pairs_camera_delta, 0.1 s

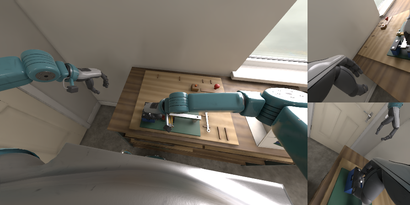R -11 77 547, 0 53 85, -88 -40 25, 0, tips 18 35 106, 19 56 108, 7 45 63. L -257 -70 504, 0 53 85, -49 74 -46, 33, tips 15 -23 124, 23 -70 126, 7 -71 126. Base. Camera 588, 0 -53 -85

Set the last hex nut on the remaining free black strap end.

R: position x=+2 y=-2 z=-2 rotation rx=+0.0 ry=+3.2 rz=+5.1 grip=-1 thumb thumb_x=+1 thumb_y=+6 thumb_z=-3 index index_x=+1 index_y=-6 index_z=-3 middle middle_x=+0 middle_y=-1 middle_z=+1 | L: position x=+0 y=+0 z=+0 grip=-1 thumb thumb_x=+0 thumb_y=+0 thumb_z=+0 index index_x=+0 index_y=+0 index_z=+0 middle middle_x=+0 middle_y=+0 middle_z=+0 | base forward=+0 left=+0 turn_left=+0.0
